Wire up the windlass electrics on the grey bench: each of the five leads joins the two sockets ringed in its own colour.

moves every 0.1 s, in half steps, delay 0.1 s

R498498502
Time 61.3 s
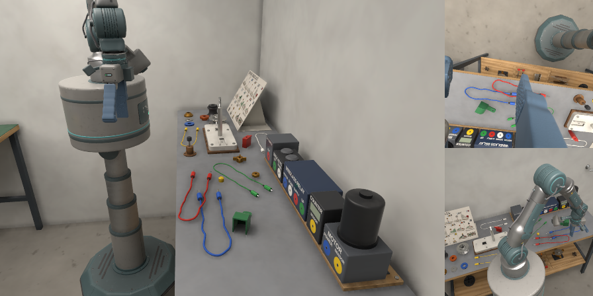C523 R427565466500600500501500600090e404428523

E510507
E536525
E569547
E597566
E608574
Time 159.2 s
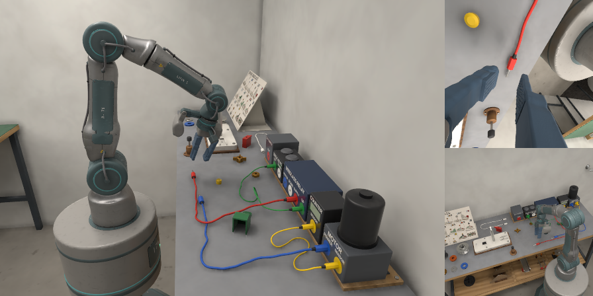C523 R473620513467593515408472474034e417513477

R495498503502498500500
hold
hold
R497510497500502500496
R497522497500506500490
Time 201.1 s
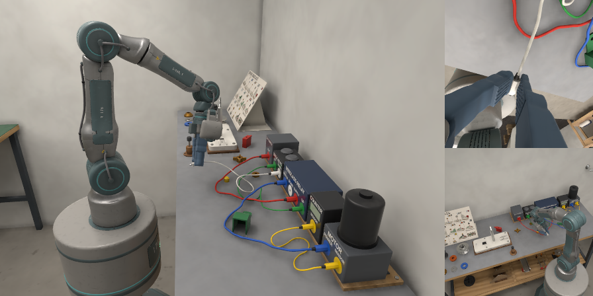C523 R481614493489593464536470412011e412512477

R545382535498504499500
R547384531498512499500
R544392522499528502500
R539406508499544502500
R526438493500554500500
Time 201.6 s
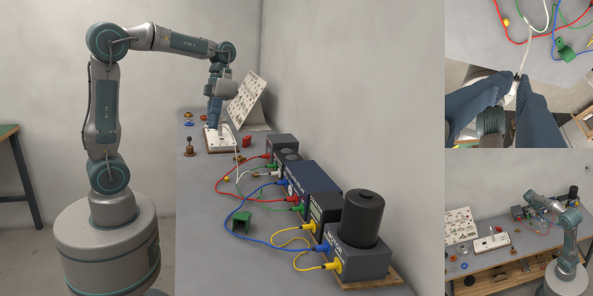C523 R493583501486592465526469409011e419513481

R510470479498560500500
R500494470498562500500
R498506468500562500500
R496508468500560500500
R497508469500560500500
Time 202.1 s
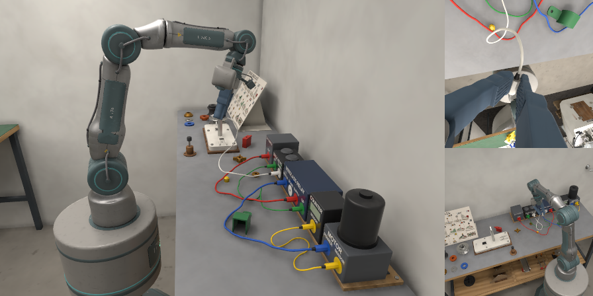C523 R497576496469592478474469408011e427514481

R498510470500560500500
R499510469500560500500
R498508470500560500500
R498506470500560500500
R500508470500560500500
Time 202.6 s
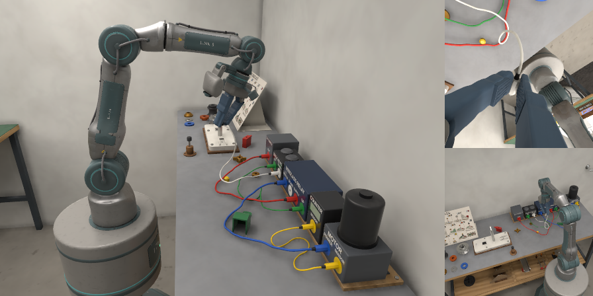C523 R497579488462592499428469438011e428514477

R501510470500560500500
R500508470498560499500
R500508471498560499500
R501508470500560500500
R502508470500560500500
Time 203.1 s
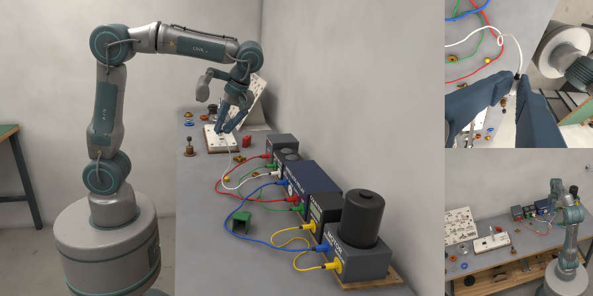C523 R498582480467592520406469487011e425514473

R502508470500560498500
R502510469498560498500
R503508468498560501500
R504508470500560500500
R502508468499560498500
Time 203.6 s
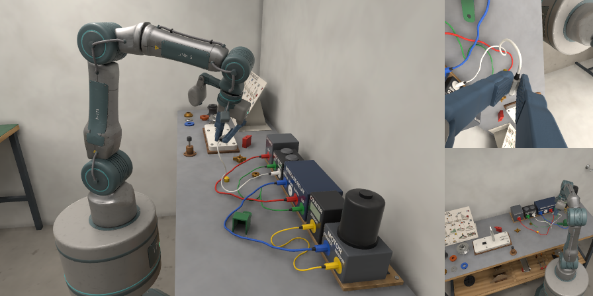C523 R499585471483592535414469541011e418513471

R503508468499560498500
R506512469499560499500
R513518472500560500500
R530532479500560500500
R551548487498558499500
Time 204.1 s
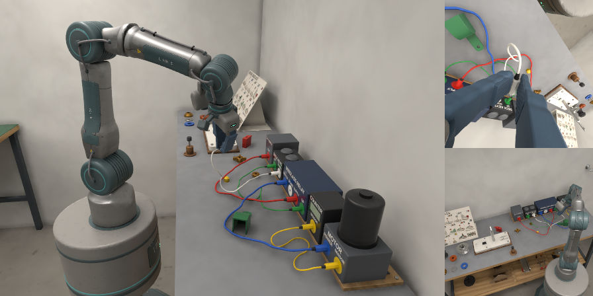C523 R501589463505592539451469581011e411512471

R573566505498544499500
R586578521499530498500
R592582532498518498500
R592580537500508498500
R591580538500504498500
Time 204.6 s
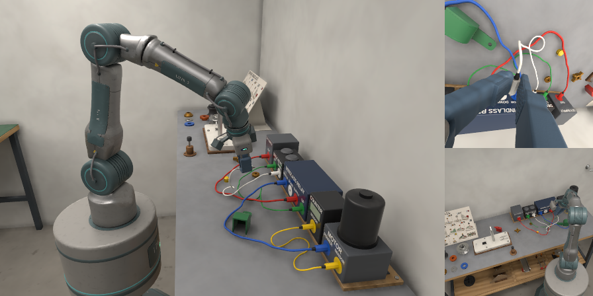C523 R522607465518593533484469594011e425514468

R589580537
R578570532
R565558522500500496500
R545544515
R529530510500500498500
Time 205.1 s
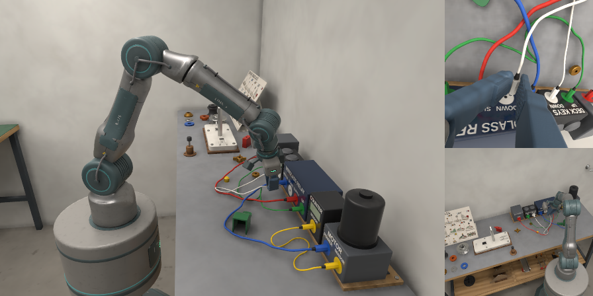C523 R544628473519592533486469594011e449522466

R516514505
hold
hold
hold
hold
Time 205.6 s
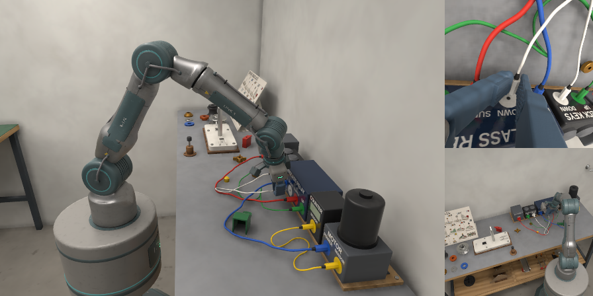C523 R548632474520592533486469594011e454525465

hold
R498498502
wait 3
R502498500500500498500
R508498500
R512498501500502498500
R512498501
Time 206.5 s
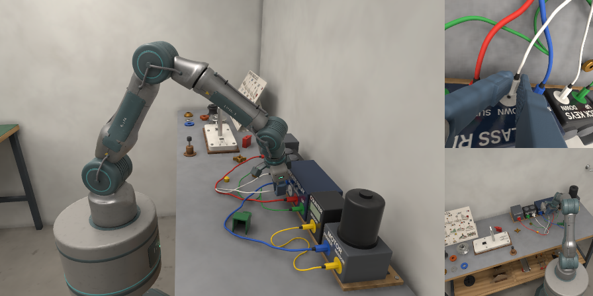C523 R550632474521592533486469594011e455525465

R512498503
R514498503
R516498503
R520498503
R524500503
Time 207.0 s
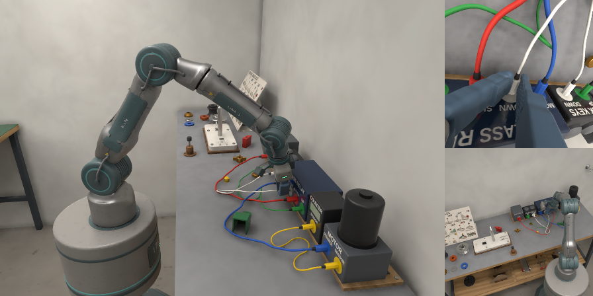C523 R552632474520592533487469594011e457526465

R526500503
hold
hold
R508500502
R500500502
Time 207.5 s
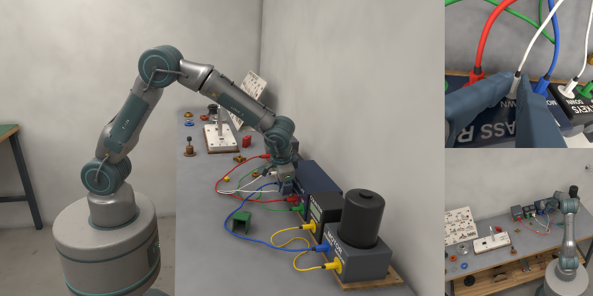C523 R554632475519592533487469594011e459528465

R494500500
R488500499
hold
hold
R492498500500500502515
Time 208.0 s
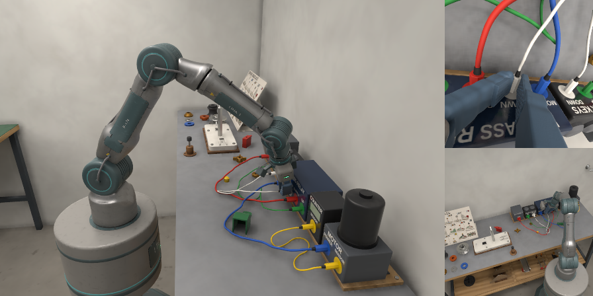C523 R554632475522592533486469594010e457526465

R494494500
R486482499
R476466499
R468444498
R460428494
R447418481494498502500
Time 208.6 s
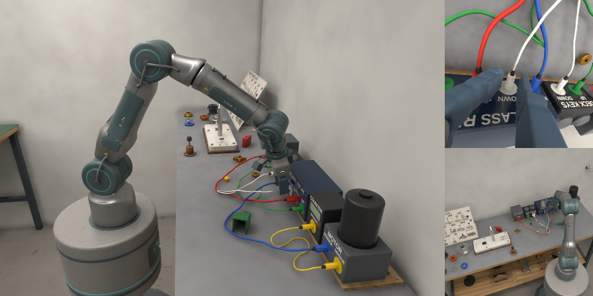C523 R550625474522592533487469594026e451523466

R435414471490498501535
R428412464488498501500
R427414459488500503500
R427416458486500503500
R427416458484498503500
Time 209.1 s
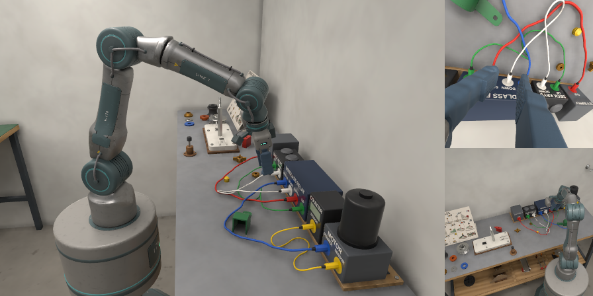C523 R533603466521594526486477596044e430515468

R427418458486498503500
R432422459488500503500
R441432466488500503500
R451444473490498503500
R464460480492498503500
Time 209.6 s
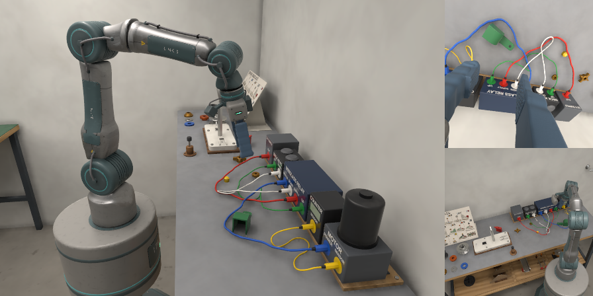C523 R514582455520597514486489598061e411512472

R478472485494500501500
R489484495
R494494499
hold
hold
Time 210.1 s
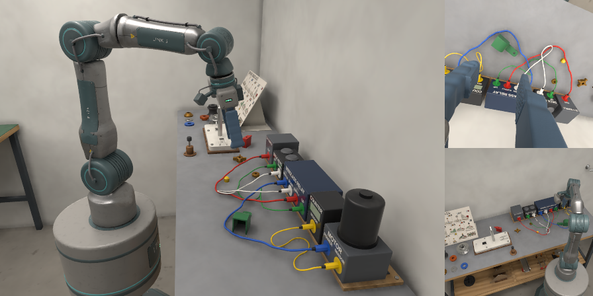C523 R509575452519598510486493599061e406512474

hold
hold
hold
hold
hold
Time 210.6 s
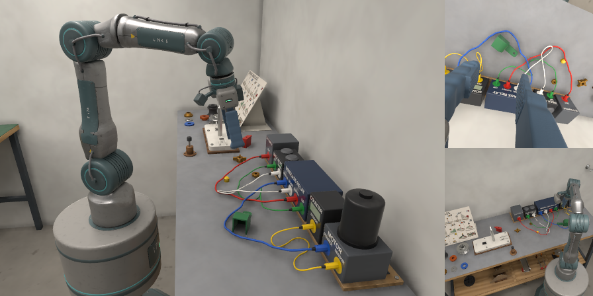C523 R509576452519598510486493599061e406512474

hold
hold
hold
hold
hold
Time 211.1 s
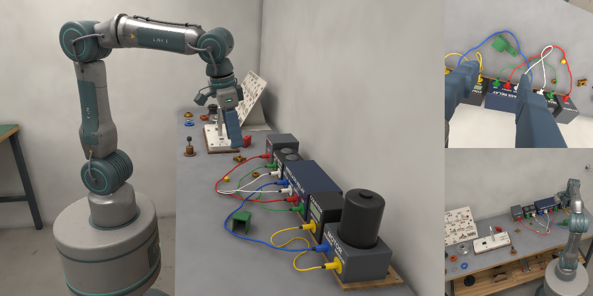C523 R509576452519598510486493599061e406512474

done
